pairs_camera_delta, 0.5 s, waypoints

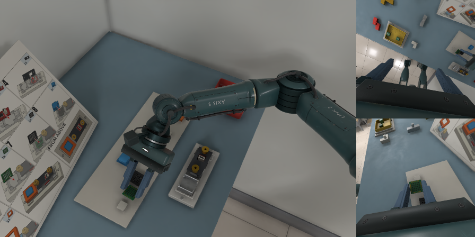R -108 165 737, -40 90 17, -86 -43 28, 31. L -133 244 325, -4 60 80, 22 -78 59, 110. Base. Camera 739, 4 -60 -80

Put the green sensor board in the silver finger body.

R: position x=+112 y=-21 z=+9 rotation rx=+8.8 ry=+2.8 rz=-5.4 grip=-5 | L: position x=+0 y=+0 z=+0 | base forward=+0 left=+0 turn_left=+0.0
